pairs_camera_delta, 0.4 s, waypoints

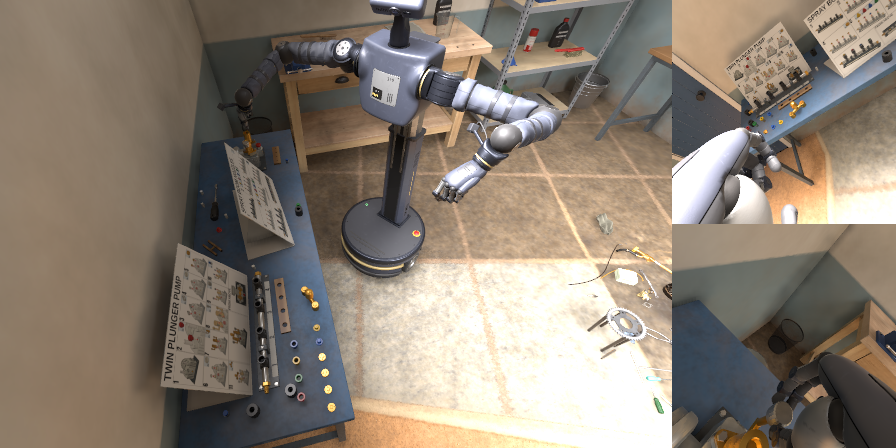R -446 -485 1580, 3 64 77, -41 -70 59, 17, tips 12 30 124, 23 62 125, 6 62 124, -10 43 56, -22 42 50. L 339 -76 960, 3 63 77, 94 -29 20, 23, tips 17 -21 106, 16 -73 108, 6 -44 74, -10 -40 66, -21 -39 60. Base. Camera 1860, -4 -63 -77

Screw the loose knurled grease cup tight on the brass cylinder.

R: position x=-1 y=+0 z=+0 rotation rx=+0.2 ry=+5.7 rz=+6.3 grip=-15 thumb thumb_x=+11 thumb_y=+20 thumb_z=-7 index index_x=-1 index_y=-8 index_z=-3 middle middle_x=+0 middle_y=-7 middle_z=-3 ring ring_x=+0 ring_y=+0 ring_z=+0 little little_x=+1 little_y=-1 little_z=+1 | L: position x=+0 y=+0 z=+0 grip=+1 thumb thumb_x=+0 thumb_y=+0 thumb_z=+0 index index_x=+0 index_y=+0 index_z=+0 middle middle_x=+0 middle_y=+0 middle_z=+0 ring ring_x=+0 ring_y=+0 ring_z=+0 little little_x=+0 little_y=+0 little_z=+0 | base forward=+0 left=+0 turn_left=+0.0
